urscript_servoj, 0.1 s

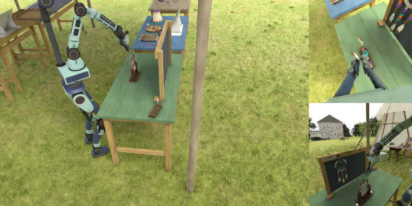R joints 10 17 -1 117 44 34 95, 543 8 329, 39 32 -87, 63 -77 0, 11. Torso joints 403. Base. Camera -333 -1994 1360, 39 68 -62, 85 -52 -5
servoj([0.1741, 0.2993, -0.0242, 2.0437, 0.7746, 0.5929, 1.6518])
rq_move(235)
set_torso([0.403])
set_base([0.000, 0.000, 0.0000])

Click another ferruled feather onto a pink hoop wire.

servoj([0.1622, 0.3692, -0.0260, 1.9556, 0.7651, 0.6020, 1.6690])
rq_move(255)
set_base([0.000, 0.000, 0.0002])
